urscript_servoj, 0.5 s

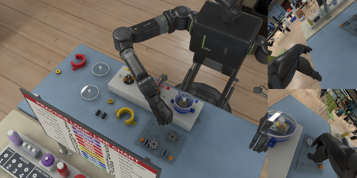R joints 96 37 -86 94 102 -58 -25, 527 -59 91, -1 -1 -100, 22 98 -1, 13, tips 15 27 124, 15 67 125, 7 44 73, -10 41 65, -21 40 59. L joints 84 82 -56 130 72 -79 47, 439 328 180, 0 0 -100, -100 0 0, 96, tips 15 12 123, 21 -106 124, 4 -106 125, -13 -107 122, -28 -104 102. Torso joints 168. Base. Camera 1130 148 1200, -50 -31 -81, -53 85 0
servoj([1.6773, 0.6480, -1.5059, 1.6348, 1.7736, -1.0039, -0.4402]) # right
rq_move(219) # right
set_thumb([0.015, 0.027, 0.124]) # right
set_index([0.015, 0.067, 0.125]) # right
set_middle([0.007, 0.044, 0.073]) # right
set_ring([-0.010, 0.041, 0.065]) # right
set_little([-0.021, 0.040, 0.059]) # right
servoj([1.4673, 1.4383, -0.9803, 2.2669, 1.2643, -1.3834, 0.8235]) # left
rq_move(0) # left
set_thumb([0.015, 0.012, 0.123]) # left
set_index([0.021, -0.106, 0.124]) # left
set_middle([0.004, -0.106, 0.125]) # left
set_ring([-0.013, -0.107, 0.122]) # left
set_little([-0.028, -0.104, 0.102]) # left
set_torso([0.168])
set_base([0.000, 0.000, 0.0000])

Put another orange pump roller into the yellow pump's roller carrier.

servoj([1.7201, 0.2875, -1.6614, 1.3263, 1.2722, -0.8752, 0.4873]) # right
set_middle([0.007, 0.044, 0.074]) # right
set_ring([-0.010, 0.041, 0.066]) # right
set_little([-0.021, 0.039, 0.059]) # right
servoj([1.4664, 1.4392, -0.9809, 2.2682, 1.2643, -1.3822, 0.8243]) # left
set_base([0.000, 0.000, 0.0002])
